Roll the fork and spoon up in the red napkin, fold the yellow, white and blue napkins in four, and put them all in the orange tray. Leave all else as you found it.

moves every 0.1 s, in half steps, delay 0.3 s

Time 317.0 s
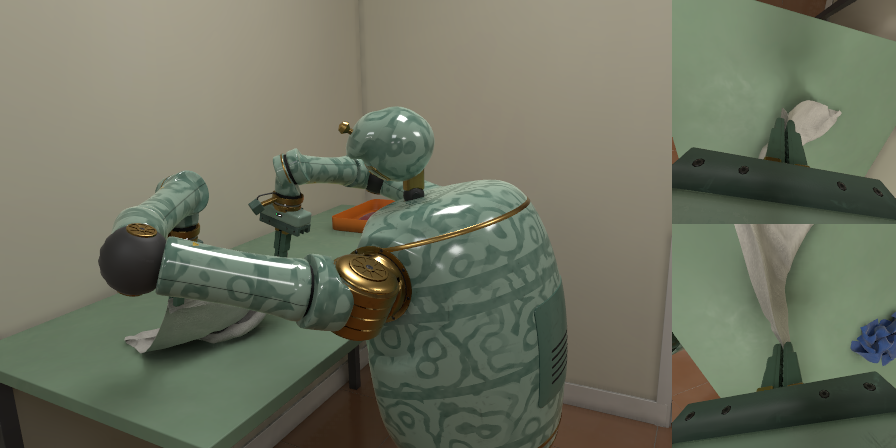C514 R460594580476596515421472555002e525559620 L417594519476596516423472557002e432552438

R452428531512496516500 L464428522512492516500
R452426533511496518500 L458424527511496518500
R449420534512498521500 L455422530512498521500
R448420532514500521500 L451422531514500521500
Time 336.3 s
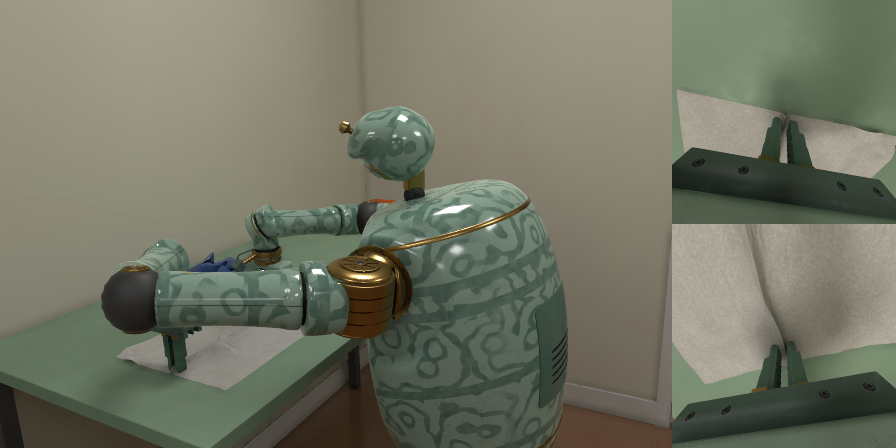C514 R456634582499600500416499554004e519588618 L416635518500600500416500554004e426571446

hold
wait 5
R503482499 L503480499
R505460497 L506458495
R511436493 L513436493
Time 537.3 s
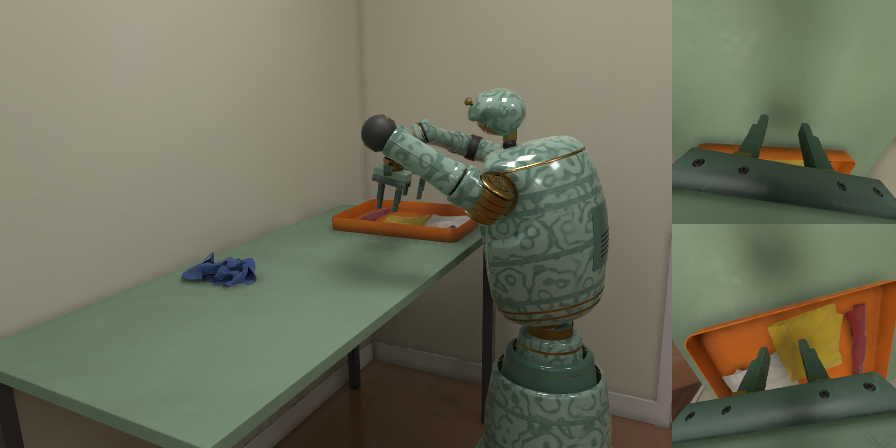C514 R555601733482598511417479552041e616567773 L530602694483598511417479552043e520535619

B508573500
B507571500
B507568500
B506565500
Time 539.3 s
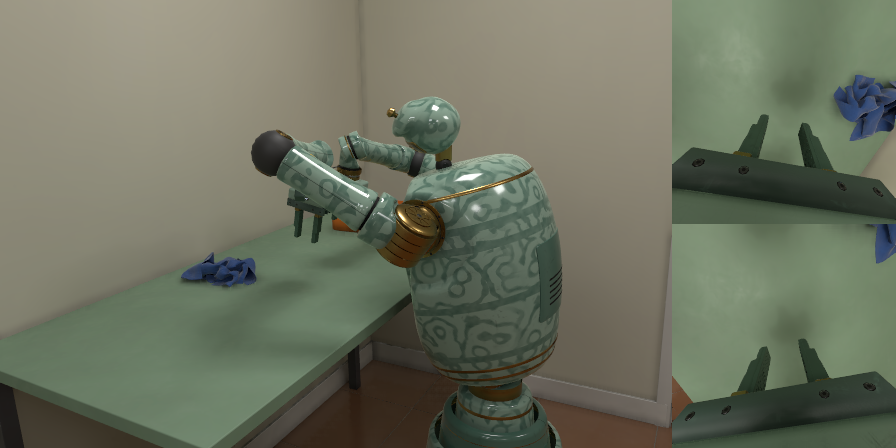C514 R498601667481597512417478551041e560569706 L474603629484598510417481552040e465539553

R444512518505500510500 L450528514497502497500
R444512518506500508500 L454528513497502497497
R445510516506500508500e471532480 L456526513497500495500
R447510515505500510500 L460526513497500495500
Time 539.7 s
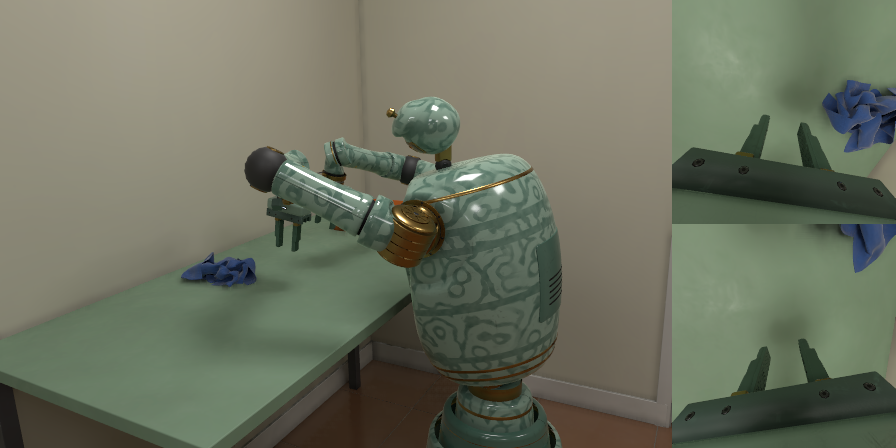C514 R486604671476596515419471551041e554575703 L461610632488599508416485553040e462547556

R447510515505500510500 L465526512497500495500
R448510513505500510500 L469526513
R453508510506500508500 L473524512499500497500
R471504506505500506500 L484514505499500497500
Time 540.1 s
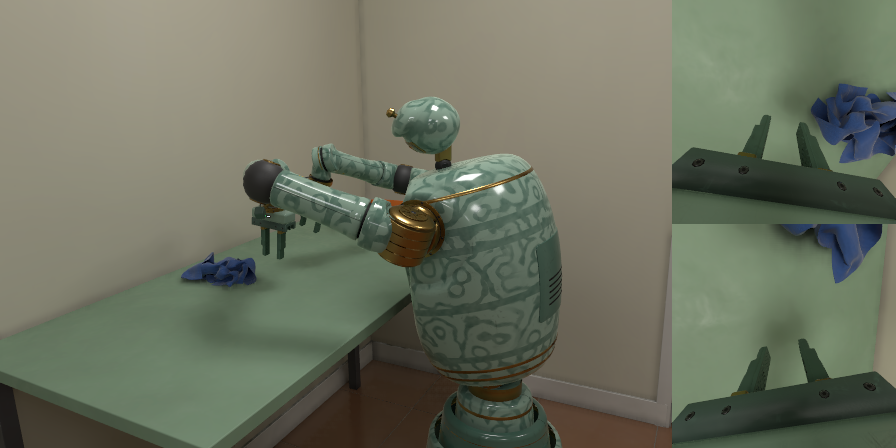C514 R472607676470593519421464550041e548581699 L451617635492600505416491554037e461553560

hold
hold
hold
hold
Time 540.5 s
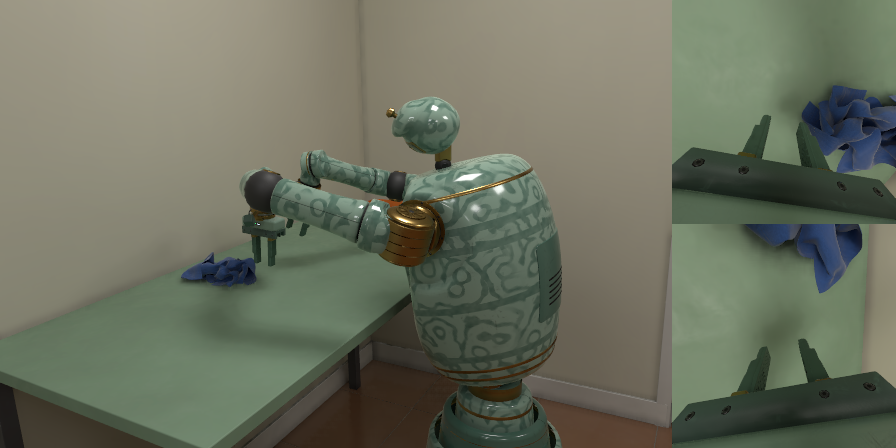C514 R465609677466592522423460549041e545583696 L447620637494600504416493554037e461557563

hold
L502498501
R501498498
hold
hold
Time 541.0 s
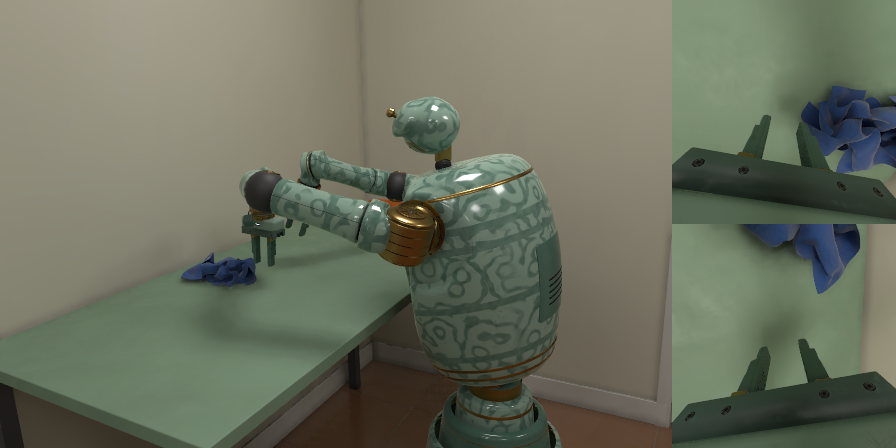C514 R466608677466591522423460549041e545583696 L447620637494600504416493554037e461557563

hold
R481498507503494505493 L491498501498506499493
R462502513505488510485 L482500503499510497486
R453508515505486510500 L478502504499514497500
R452508514505488512491 L480504502497514497492
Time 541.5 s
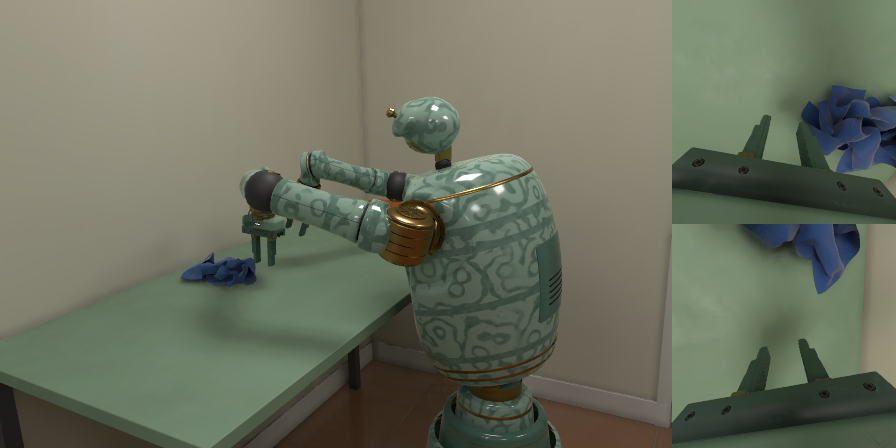C514 R463608678463590522422457546027e545584696 L446620637495600503417494556023e461557564

R448510513505486512500 L482502505497514497500
R446514512507486513493 L484504505499514497494
R444518512507486513500 L482506505499514497500
R443520509507486513491 L484506503499514497492
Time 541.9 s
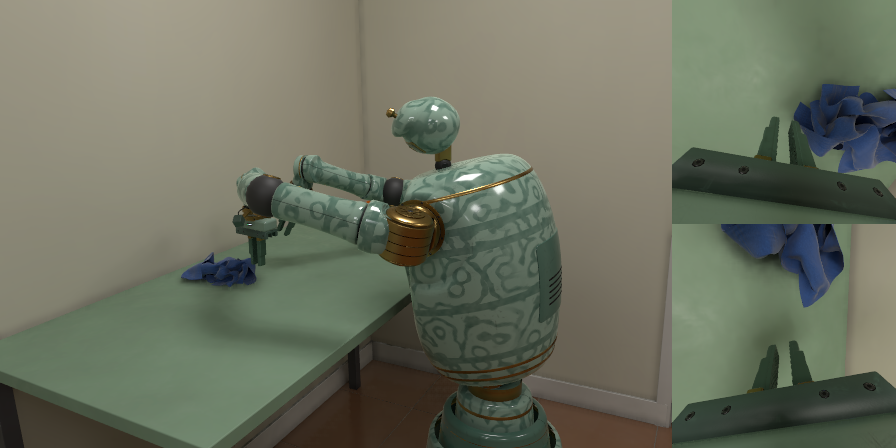C514 R452611681454587521422450537009e542588692 L442621638498600502423497564008e461561566

R442520511505486512500 L488508505498514499500
R443524509505488512500 L488508505498514499500
R440530510 L487512507
R437538507 L489518507
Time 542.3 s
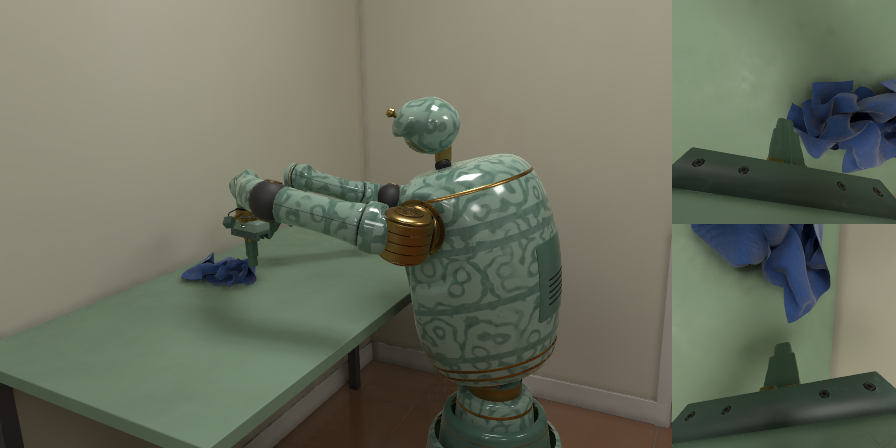C514 R441614683447582519423443529000e538591688 L439623639499600501429499571000e462564570

R433546506501498503500 L490524505500500500500
R436550503 L492528506
R460534502 L494518505
hold
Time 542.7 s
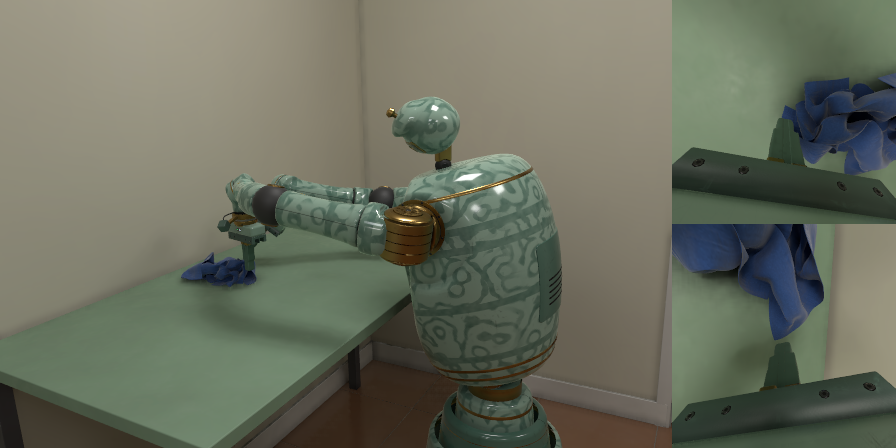C514 R426624685443580518424440525000e530591677 L436627641500600500432500573000e463568573

R499498502 L503498499
R500498500
hold
hold
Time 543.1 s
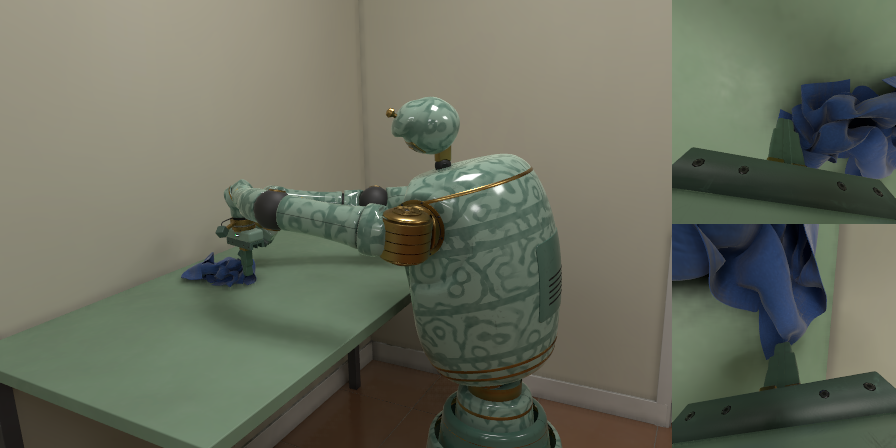C514 R422627686443580519424440525000e526589670 L436629641500600500432500573000e463569574

hold
hold
hold
L501496498
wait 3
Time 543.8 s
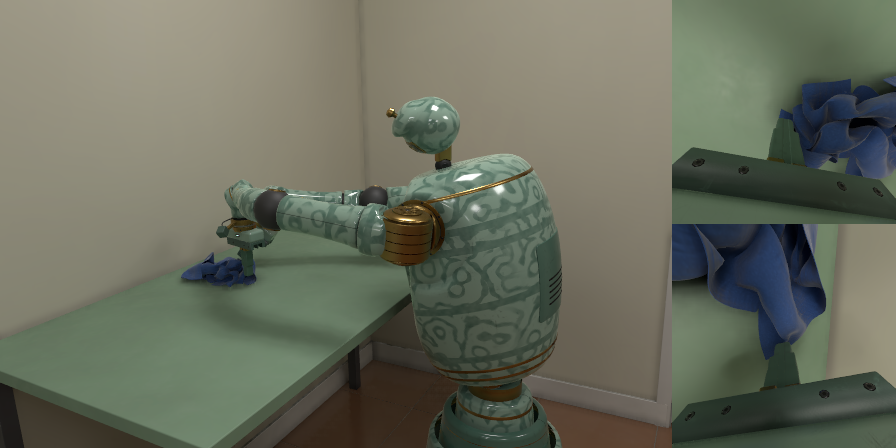C514 R422627686443580519424440525000e526588669 L436629641500600500432500573000e463569574

R500504500 L500504500
R497510501 L500510500
R497520501 L500518500
R500524500 L502524501e501506504
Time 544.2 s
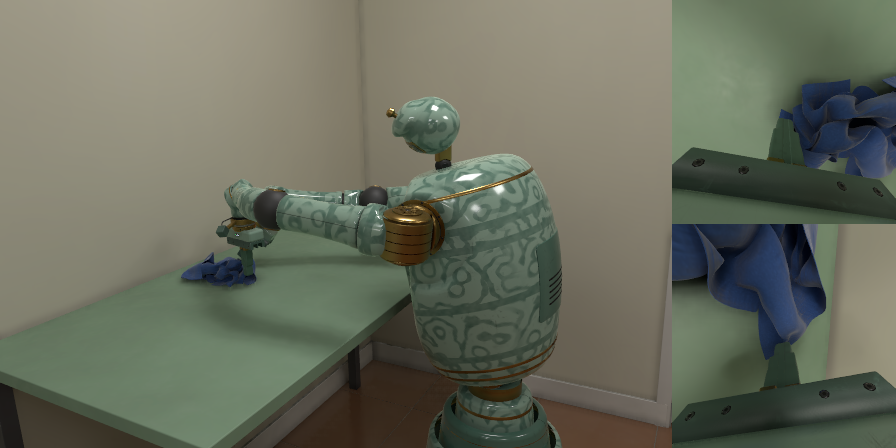C514 R422627686443580519424440525000e526589669 L436629641500600500432500573000e463569574

R502522501 L502522501
R502512501 L502512501
R501506498 L501506498
L501504498
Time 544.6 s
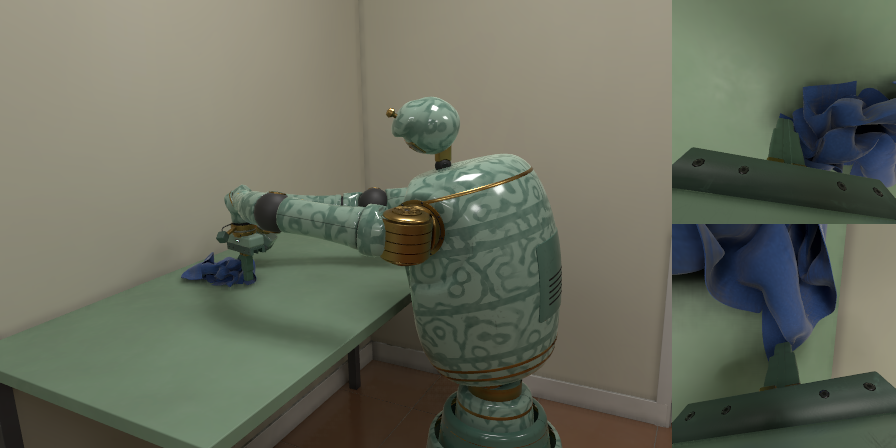C514 R421632686443580519424440525000e525590668 L435634641500600500432500573000e463571574

R502508501
hold
L500500500
hold
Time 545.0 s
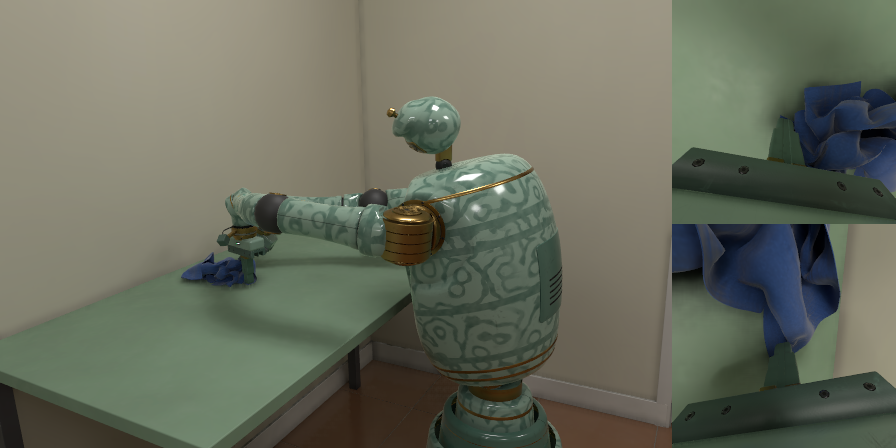C514 R421632686442579519425439525000e525590668 L436635641500600500432500573000e463572574

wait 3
L499500502
hold
L500500500
hold
hold
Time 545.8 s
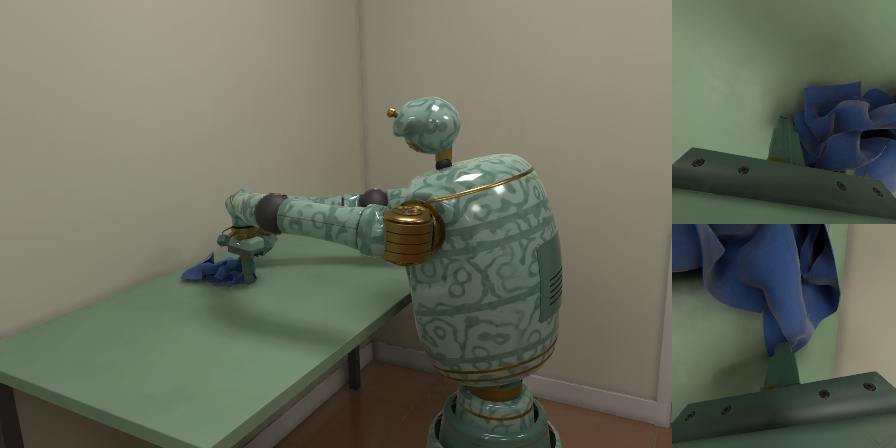C514 R421632686442579519425439525000e525590668 L436635641500600500432500573000e463572575

R506506500 L501500496
R513504498 L502500492
R520504498499504497500 L506500489500498500500
R528504496501506498500 L509500486500496500500
R535504496501506498500 L507500483500494500500
R543504497500506500500 L509500480498492499500
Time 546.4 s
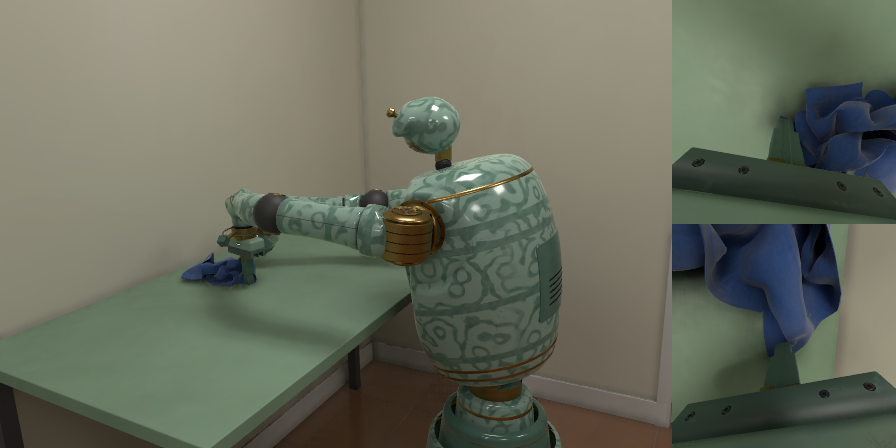C514 R423632686442579519425439525000e527593671 L436635640500600500432500573000e462571572

R550504495500508500500 L511500478498492499500
R556504495501508498500 L512500474500494500500
R563504493499506497500 L513502473500494500500
R569502493499506497500 L513502471500494500500
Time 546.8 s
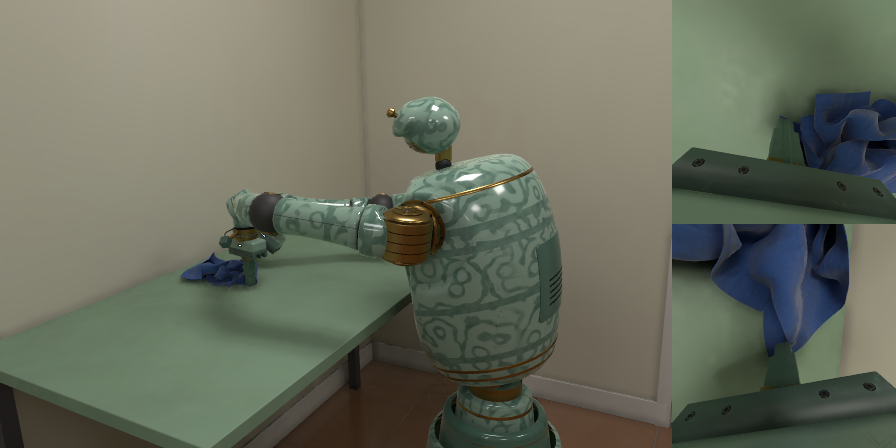C514 R430632685443579522426439529000e534599680 L438635637500600500428500570000e460569568

R578502493501508498500 L515500467500494500500
R578502493501508498500e552516542 L515502465499494497500
R552502493 L512502476499496497500
R521502498
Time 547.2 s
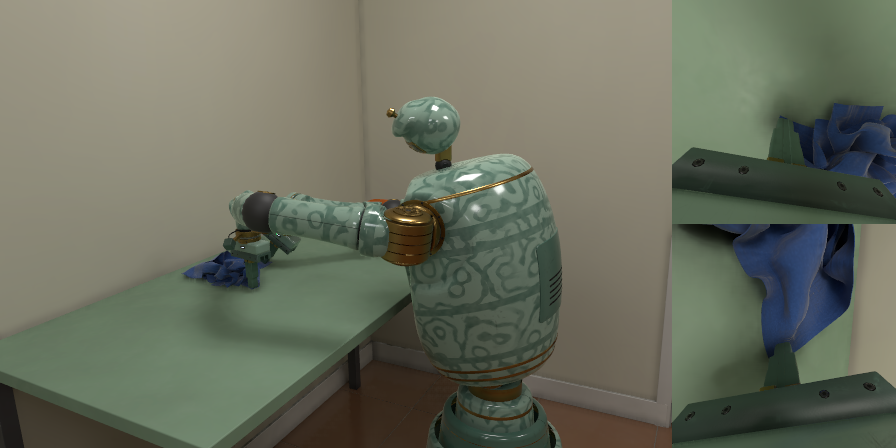C514 R444632683444580524427439532000e544605689 L440635631499600500426499567000e457567560

hold
hold
R502502501500500500500
R504502499 L501502498
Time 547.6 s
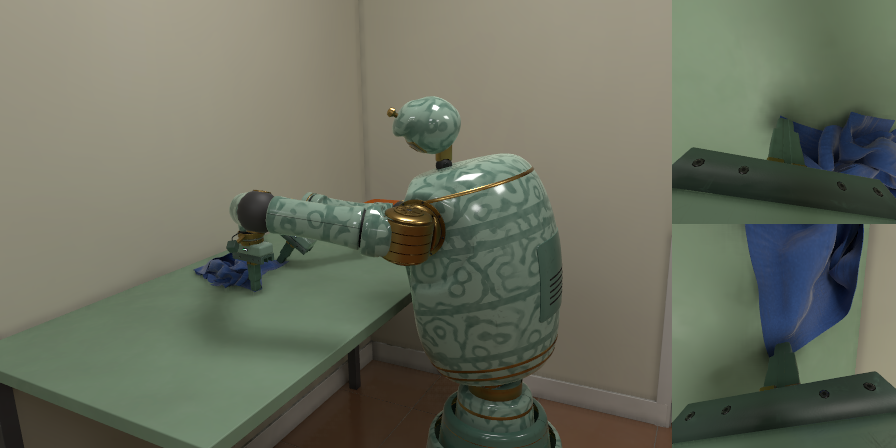C514 R452632682445580526428440534000e549605693 L442635627500600500424500565000e457566557

R522502496500502500500 L505502491500496500500
R542502494501504498500 L510502482500494500500
R553502492501506498500 L514502477500494500500
R555502492500506500500 L514502477500494500500
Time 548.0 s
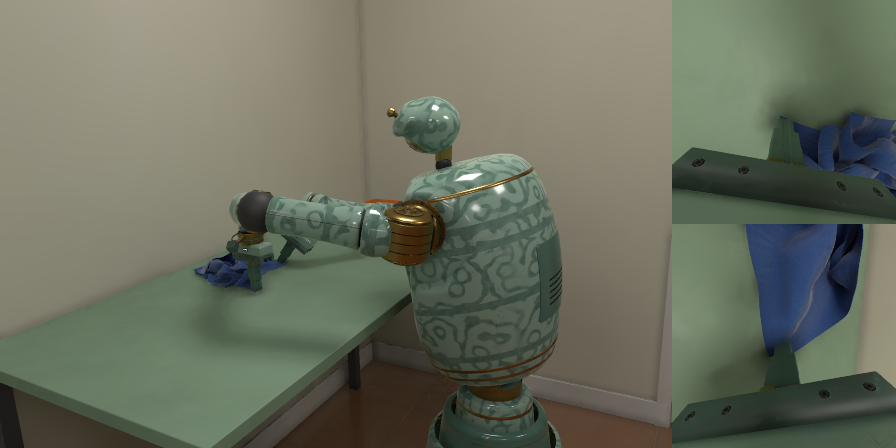C514 R455632682445579526429439535000e550606693 L442635626500600500423500563000e456566556

R554502490500506500500 L514502477500494500500
R553500492501506498500 L514502475498494499500
R555500492501506498500 L514502475498494499500
R555500492498506499500 L514502477498494499500
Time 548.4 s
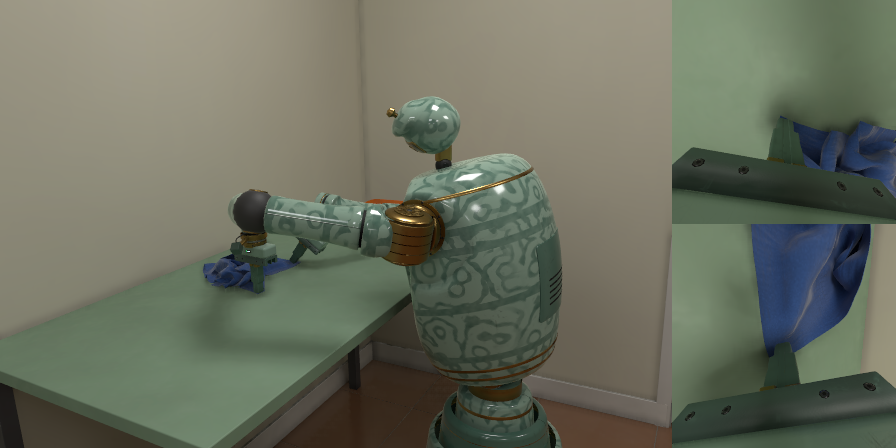C514 R465633680446579528430439537000e556608697 L445635622500600501420499561000e455565551

R554500490498506499500 L514502477500494500500
R554500490500506500500 L514502475500492500500
R554500490501506498500 L512502474500494500500e500488481
R549500492501504498500 L512502476498494499500
